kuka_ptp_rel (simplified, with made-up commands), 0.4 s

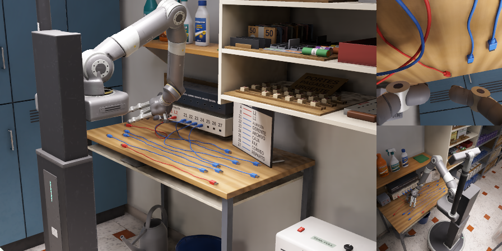R joints 12 56 24 115 -94 -34 -46, 528 277 887, 6 75 -66, -96 23 18, 22, tips 0 -24 158, 30 125 157, 0 22 160, -30 125 157. Torso joints 851. Camera -932 -1673 1544, 63 72 -27, 75 -66 0

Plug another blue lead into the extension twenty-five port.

PTP_REL {A1 -10.95, A2 0.82, A3 -4.14, A4 -6.40, A5 -13.19, A6 -5.54, A7 10.02}
GRIP(22.3)
